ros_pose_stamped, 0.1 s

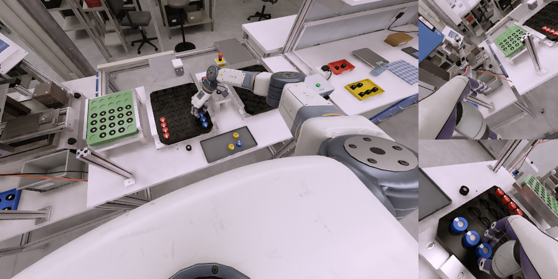R 589 -180 913, 0 0 -100, -18 98 0, 24, tips 15 27 124, 24 66 125, 6 66 125, -10 43 56, -22 42 51. L 163 496 1257, 0 0 -100, -100 0 0, 96, tips 15 12 123, 21 -106 124, 4 -106 125, -13 -107 122, -28 -104 102. Base. Head -23 62. Camera 109 -25 1537, 44 -19 -88, -39 -92 0
right_pose: {position: {x: 0.5892, y: -0.1804, z: 0.9127}, orientation: {x: 0.090, y: -0.996, z: 0.002, w: 0.000}}
right_gripper: {position: 0.0240}
right_thumb: {thumb_x: 0.0149, thumb_y: 0.0269, thumb_z: 0.1242}
right_index: {index_x: 0.0241, index_y: 0.0662, index_z: 0.1249}
right_middle: {middle_x: 0.0058, middle_y: 0.0655, middle_z: 0.1254}
right_ring: {ring_x: -0.0103, ring_y: 0.0427, ring_z: 0.0556}
right_little: {little_x: -0.0220, little_y: 0.0420, little_z: 0.0510}
left_pose: {position: {x: 0.1629, y: 0.4956, z: 1.2568}, orientation: {x: 0.707, y: -0.707, z: 0.000, w: 0.000}}
left_gripper: {position: 0.0960}
left_thumb: {thumb_x: 0.0150, thumb_y: 0.0120, thumb_z: 0.1231}
left_index: {index_x: 0.0211, index_y: -0.1056, index_z: 0.1242}
left_middle: {middle_x: 0.0040, middle_y: -0.1062, middle_z: 0.1253}
left_ring: {ring_x: -0.0126, ring_y: -0.1069, ring_z: 0.1215}
left_little: {little_x: -0.0282, little_y: -0.1044, little_z: 0.1022}
base: {forward: 0.0000, left: 0.0000, turn_left: 0.000}
head: {pan: -0.404, tilt: 1.078}

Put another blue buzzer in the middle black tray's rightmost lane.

right_pose: {position: {x: 0.5893, y: -0.1806, z: 0.9121}, orientation: {x: 0.089, y: -0.996, z: 0.002, w: 0.001}}
right_gripper: {position: 0.0311}
right_thumb: {thumb_x: 0.0149, thumb_y: 0.0229, thumb_z: 0.1242}
right_index: {index_x: 0.0241, index_y: 0.0712, index_z: 0.1249}
right_middle: {middle_x: 0.0058, middle_y: 0.0705, middle_z: 0.1254}
right_ring: {ring_x: -0.0104, ring_y: 0.0430, ring_z: 0.0553}
right_little: {little_x: -0.0216, little_y: 0.0420, little_z: 0.0510}
left_pose: {position: {x: 0.1631, y: 0.4955, z: 1.2568}, orientation: {x: 0.708, y: -0.707, z: 0.000, w: 0.000}}
base: {forward: 0.0000, left: 0.0002, turn_left: 0.000}
head: {pan: -0.401, tilt: 1.077}
